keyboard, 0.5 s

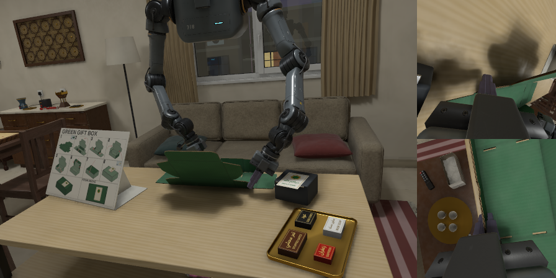R -59 516 1296, 41 91 -11, -32 3 -95, 7. L 109 502 1030, -56 83 -4, -80 -53 27, 0. Base. Camera 545, -3 29 96, 99 10 0

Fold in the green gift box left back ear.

R> x7 L> d8 r1 w64 k3 q2 j1
